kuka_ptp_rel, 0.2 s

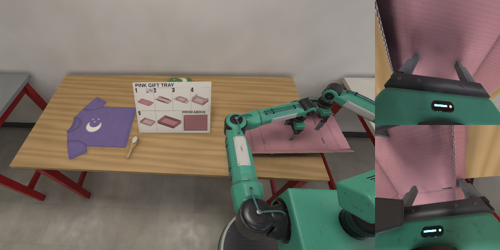R joints 88 37 -86 87 91 -96 -43, 643 -210 853, -7 -1 -100, 100 4 -7, 110. L joints 85 6 -88 80 84 -91 -13, 592 -78 815, 0 1 -100, -100 -5 0, 96. Torso joints 495. Base. Camera -63 437 1777, 58 6 -81, 5 -100 -4

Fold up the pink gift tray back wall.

R: PTP_REL {A1 -0.76, A2 1.64, A3 -0.01, A4 3.28, A5 -1.67, A6 1.98, A7 1.36}
L: PTP_REL {A1 -0.01, A2 -0.03, A3 -0.01, A4 -0.06, A5 0.01, A6 0.00, A7 -0.04}
L: GRIP(95.9)
